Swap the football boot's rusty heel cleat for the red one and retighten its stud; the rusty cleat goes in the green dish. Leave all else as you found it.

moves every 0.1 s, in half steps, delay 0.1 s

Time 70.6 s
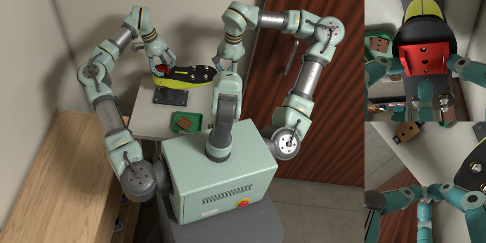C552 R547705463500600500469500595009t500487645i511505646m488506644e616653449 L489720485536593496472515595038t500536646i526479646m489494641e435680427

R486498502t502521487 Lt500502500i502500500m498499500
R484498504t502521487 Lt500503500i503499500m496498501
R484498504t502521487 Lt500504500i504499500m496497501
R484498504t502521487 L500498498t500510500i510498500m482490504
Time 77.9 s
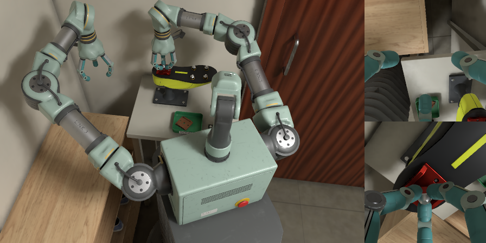C552 R487719486500600500501500400009t500487645i511504645m488506644e553666461 L426706463501600500470500595069t500543646i537479647m463479647e408661396

R502498498500642500500t503525484
R504498498500640500500t503525484
R502496498500636500500t503525484
R504496498500634500500t503525484
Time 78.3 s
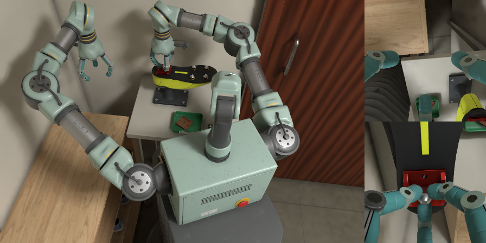C552 R487719485500600500429500430009t500488645i511505645m488506644e553668462 L426706463501600500470500595069t500543646i537479647m463479647e408661396

R504494498500634500500t503525484
R504492498500634500500t503525484
R504492498500634500500t503525483
R504492498500612500500t503525484
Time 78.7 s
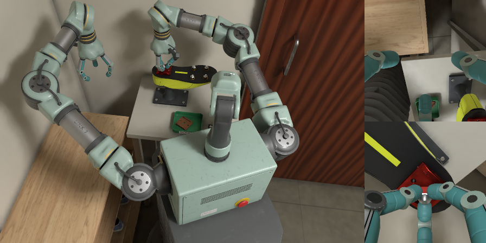C552 R487719485500600500400500497009t500488645i511505645m488506644e553670463 L426706463501600500470500595069t500543646i537479647m463479647e408661396

R504492498500572500500t503526483
Rt503525483
Rt503525483
Rt503526483
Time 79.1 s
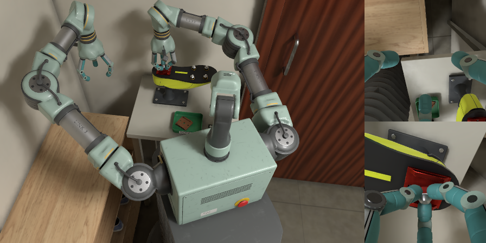C552 R487719485500600499407501537009t500488645i511505645m488506644e553671463 L426706463501600500470500595069t500543646i537479647m463479647e408661396

Rt503526483
Rt502520488i479485484m515488489
Rt501507497i492494496m505495497
Rt500499500i501500500m499500500
R504492498t500498500i502501500m498501500
Rt500497499i502501499m498501499
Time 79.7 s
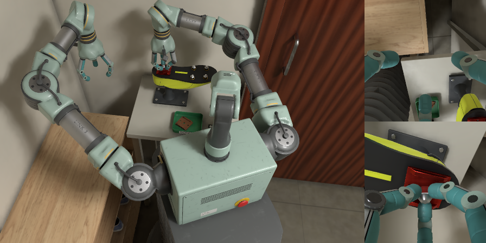C552 R487718485500600499407500537013t500486646i513506647m486507645e553671463 L426706463501600500470500595069t500543646i537479647m463479647e408661396

R504496498t500496499i503501499m497502499
Rt500492501i508505500m493504501
Rt500493501m494504502
Rt500495501i505504501
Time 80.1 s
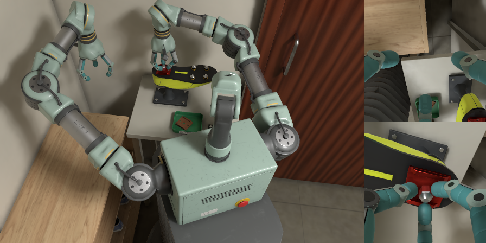C552 R487718485500600499407501537024t500480646i518509646m482510645e553671463 L426706463501600500470500595069t500543646i537479647m463479647e408661396

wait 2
Rt500499500
R504496498500494502500
R504496498500456502500
R504496500500412502500i500501500
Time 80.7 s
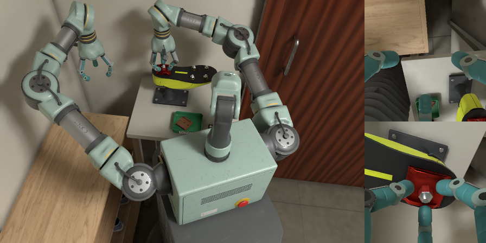C552 R487718485500600499407500537031t500476646i521511647m479512646e553671463 L426706463501600500470500595069t500543646i537479647m463479647e408661396

R504498498500378500500
R502498498500364500500
R502498498500360500500
R502496498500358502500
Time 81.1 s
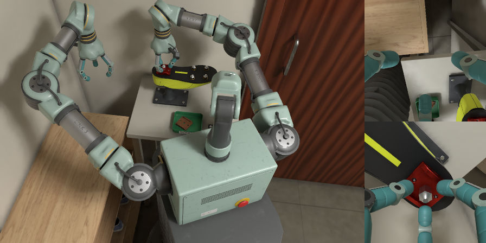C552 R487718485500600499402500481032t500476646i521512647m479512646e553669463 L426706463501600500470500595069t500543646i537479647m463479647e408661396

R504498498500358502500
R504498498500358502500
R504498500500358500500e494498497
R502496498500358500500
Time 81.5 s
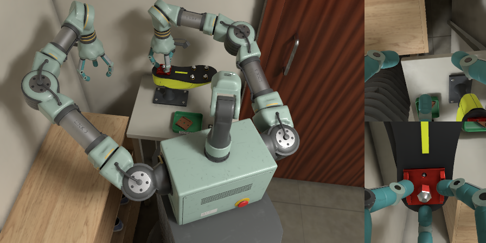C552 R487718485500600499445499416032t500476646i521512647m479512646e553667462 L426706463501600500470500595069t500543646i537479647m463479647e408661396

R502498498500358500500
R502498498500358502500
R504498498500358502500
R504496498500358502500
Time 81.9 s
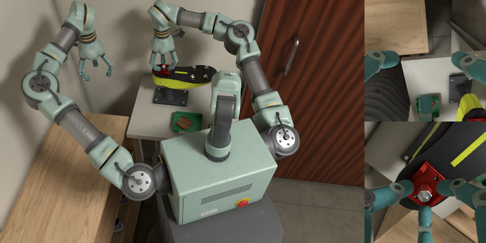C552 R487718485500600499522499402032t500476646i521512647m479512646e553665461 L426706463501600500470500595069t500543646i537479647m463479647e408661396

R504498498500358502500
R504496498500358502500
R504498498500358500500
R504498500502358500500t500503500i497498500m503499500
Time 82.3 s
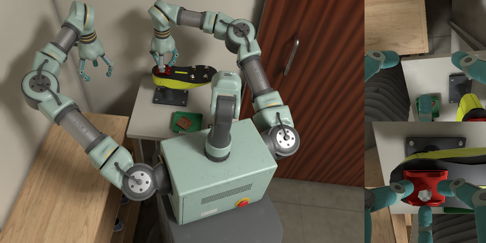C552 R487718485500600499585500448032t500476646i521512647m479512646e553664461 L426706463501600500470500595069t500543646i537479647m463479647e408661396

R502498498500358500500t500504500i496497500m503498500
R504498498500358502500t500504500m503498500
R504498498500358502500t500503499i496497498m504498499
R504498498500358502500t500509497i488493494m512493495
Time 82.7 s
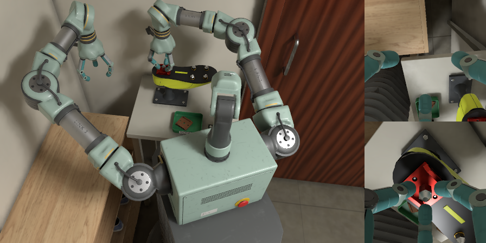C552 R487718485500600500597500526025t500479646i518510647m482510646e553662460 L426706463501600500470500595069t500543646i537479647m463479647e408661396

R504498500500358500500t500502500i497498499m502499499
R504498498500358500500t500505498i493496497m507496497
R502498498500358500500t500496502i505503503m494504503
R502500496500366500500t500496502m495503503
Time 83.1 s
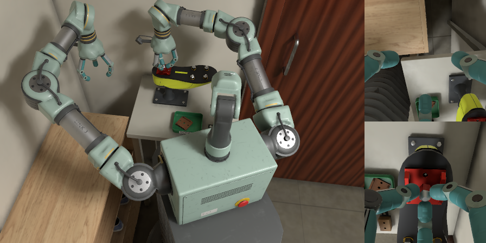C552 R487718486500600500549500587014t500484645i512508644m488507644e553661459 L426706463501600500470500595069t500543646i537479647m463479647e408661396

R502500498500402500500t500506498i493495496m507496497
R504500498t500518491i478486486m522488487
R504500498500480500500t500525485i470482477m530483477
R504500498500502500500t500519489i475485481m525486481
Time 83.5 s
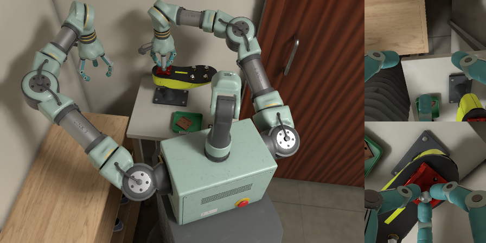C552 R487718486500600500490500599012t500486645i512507645m487507645e553661459 L426706463501600500470500595069t500543646i537479647m463479647e408661396

R504500498500544500500t500512494i481489488m519491488
R504500498500588500500t500514492i480487485m523490485
R504500498500622500500t500517490i477485482m526489482e497520506
R504500498500638500500t500520488i475483479m528487479
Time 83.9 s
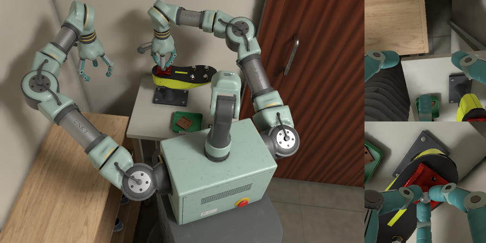C552 R487719486500600500507500600010t500487644i511508644m487505645e553661459 L426706463501600500470500595069t500543646i537479647m463479647e408661396

R504500498500642500500t500519488
R506500497500644500500
R504500498500642500500m528488479
R504500498500642500500
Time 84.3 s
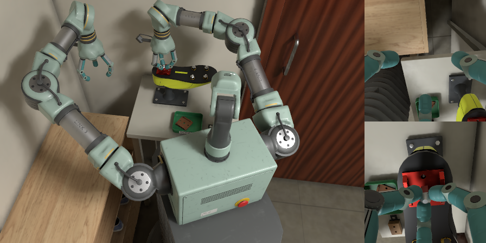C552 R487719486500600500575500566010t500487644i511507644m488505644e553663460 L426706463501600500470500595069t500543646i537479647m463479647e408661396

R504500498500642500500
R504500496500644500500
R504500496500644500500
R504500496500642500500
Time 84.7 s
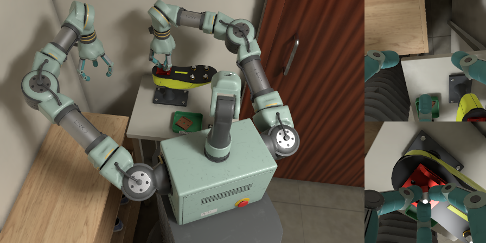C552 R487719486500600500600500492010t500487644i511507644m488505644e553664461 L426706463501600500470500595069t500543646i537479647m463479647e408661396

R504500496500642500500
R504500496500642498500
R504500496500642498500
R504500496500642498500i475483480m529489480
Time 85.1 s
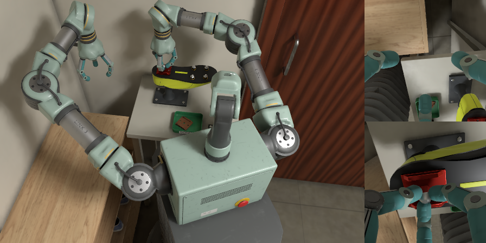C552 R487719486500600500563500422010t500487644i511507644m488505644e553665461 L426706463501600500470500595069t500543646i537479647m463479647e408661396

R504500496500642500500
R504500498500642500500
R504500498500642500500
R504500498500642500500e493522507
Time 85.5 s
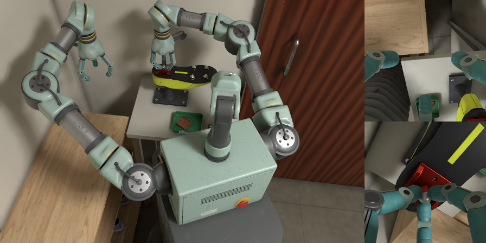C552 R487719486500600500488500401010t500487644i510507644m488505644e553666462 L426706463501600500470500595069t500543646i537479647m463479647e408661396

R504500498500642500500
R504500498500642500500
R504500498500642500500t500519489m529489479
R504500498500642500500
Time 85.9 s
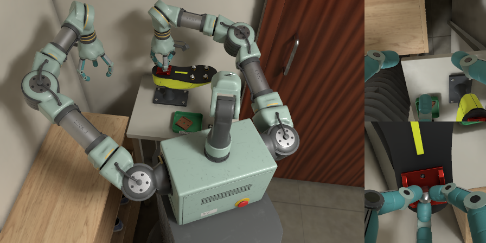C552 R487719486500600500420500440010t500487644i510507644m488506644e553669463 L426706463501600500470500595069t500543646i537479647m463479647e408661396

R504500498500642500500
R504500498500636500500
R504500498500598500500
R504500498500554500500
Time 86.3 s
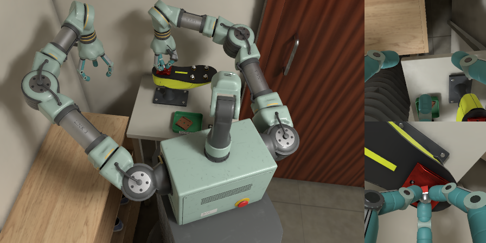C552 R487719486500600500401500515010t500488644i511507644m488506644e553671463 L426706463501600500470500595069t500543646i537479647m463479647e408661396

R504500498500520500500i475482479m530490478
hold
hold
hold
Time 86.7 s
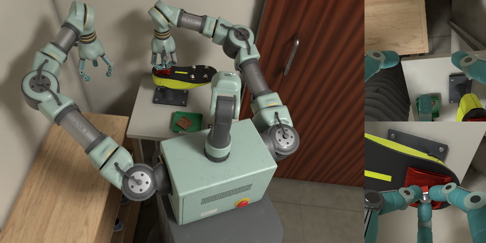C552 R487719486500600500408500538010t500488644i511507644m488506644e553672464 L426706463501600500470500595069t500543646i537479647m463479647e408661396

R504498498t500509495i486490491m516494491
R504496498t500501500i499500500m501500500
R504494498t500499500i501501500m499501500
R502494498500492500500t500497500i502501500m498501500
R502494498500454500500t500496499i503501499m498501499
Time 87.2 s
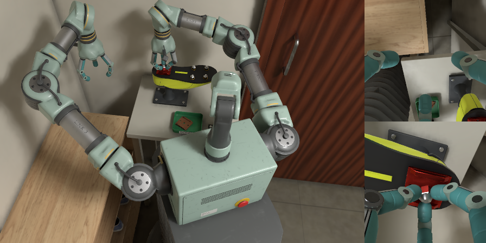C552 R487719485500600500408500538014t500486644i513509645m486507645e553671463 L426706463501600500470500595069t500543646i537479647m463479647e408661396

R502494498500410500500t500494500i505502500m496503500
R504496498500374500500t500494502i506502501m495504501
R504496498500360502500t500494503i506502502m495503502
R504498498500356502500t500496502m497502502
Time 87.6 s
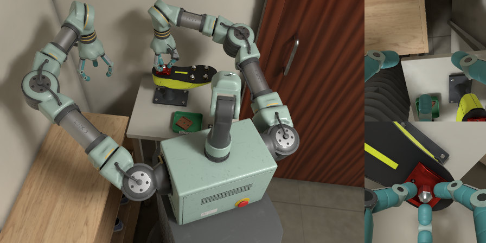C552 R487718485500600500400500491025t500480645i518511645m482510645e553670463 L426706463501600500470500595069t500543646i537479647m463479647e408661396

R502496498500356502500t500497501m498501501
R502498498500356500500
R502498498500356500500m499501500
R504498498500356500500
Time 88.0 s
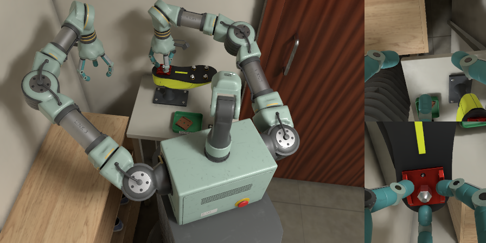C552 R487718485500600500438500421031t500476647i520512646m479512647e553667462 L426706463501600500470500595069t500543646i537479647m463479647e408661396

R504496498500354500500e496498496
R504498498500354502500
R504498498500354502500
R504498500500356502500
